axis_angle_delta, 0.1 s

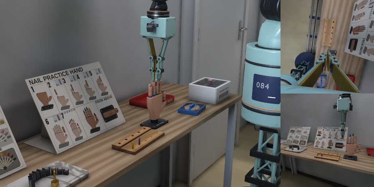R 467 -354 242, 2 0 -100, 3 -100 0, 0. Camera 1794 505 623, -78 -55 -28, -58 82 0

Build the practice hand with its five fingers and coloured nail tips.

position: -3.7 -1.2 3.4; rotation: 0.31 0.94 -0.17 1.0; gripper: 0.0
